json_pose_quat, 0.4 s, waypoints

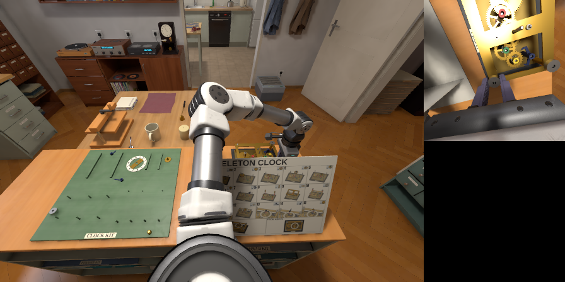R 696 -325 78, 2 0 -100, 100 -6 2, 24. Base. Camera 251 -2 663, 70 -2 -71, -3 -100 0
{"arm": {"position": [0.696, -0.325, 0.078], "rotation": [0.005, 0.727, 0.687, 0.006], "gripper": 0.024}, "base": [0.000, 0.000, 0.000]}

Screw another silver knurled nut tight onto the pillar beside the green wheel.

{"arm": {"rotation": [0.003, 0.874, 0.485, 0.008], "gripper": 0.014}}
